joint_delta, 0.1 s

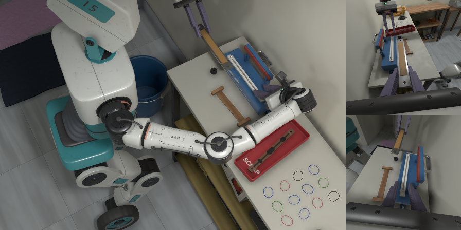R joints 93 40 -82 51 -51 96 -84, 567 -220 109, -10 67 -73, 99 17 2, 32. L joints 80 55 -66 105 117 -65 144, 472 84 127, 9 -76 -64, -99 -13 0, 32. Torso joints 261. Base. Camera -54 -969 1620, 17 45 -88, 93 -37 -1

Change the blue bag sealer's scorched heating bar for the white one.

R549501460542428529452500 L506444488454478507505468 B500500500
